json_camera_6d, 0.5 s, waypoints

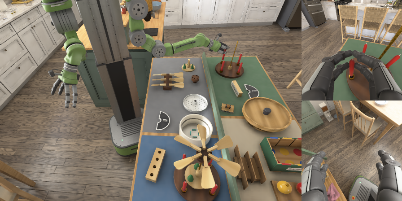R -436 -10 844, -35 90 26, -74 -44 51, 126, tips 18 -74 147, 18 74 147, -18 74 147, -18 -74 147. L 574 -393 1294, 91 13 39, 20 69 -69, 0, tips 18 7 146, 18 -6 146, -18 -12 147, -18 13 146. Base. Camera 839, -8 -70 -71
{"right": {"position": [-0.436, -0.010, 0.844], "rotation": [-0.572, 0.017, -0.820, -0.741, -0.438, 0.509], "gripper": 0.126, "thumb": [0.018, -0.074, 0.147], "index": [0.018, 0.074, 0.147], "middle": [-0.018, 0.074, 0.147], "ring": [-0.018, -0.074, 0.147]}, "left": {"position": [0.574, -0.393, 1.294], "rotation": [0.364, -0.710, -0.602, 0.199, 0.691, -0.694], "gripper": 0.000, "thumb": [0.018, 0.007, 0.146], "index": [0.018, -0.006, 0.146], "middle": [-0.018, -0.012, 0.147], "ring": [-0.018, 0.013, 0.146]}, "base": [0.000, 0.000, 0.000]}

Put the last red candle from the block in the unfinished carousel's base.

{"right": {"position": [-0.436, -0.010, 0.844], "rotation": [-0.573, 0.018, -0.820, -0.741, -0.439, 0.508], "gripper": 0.126, "thumb": [0.018, -0.074, 0.147], "index": [0.018, 0.074, 0.147], "middle": [-0.018, 0.074, 0.147], "ring": [-0.018, -0.074, 0.147]}, "left": {"position": [0.574, -0.388, 1.297], "rotation": [0.364, -0.710, -0.603, 0.200, 0.692, -0.694], "gripper": 0.000, "thumb": [0.018, 0.006, 0.145], "index": [0.018, -0.003, 0.144], "middle": [-0.018, -0.006, 0.144], "ring": [-0.018, 0.008, 0.144]}, "base": [0.000, 0.000, 0.000]}
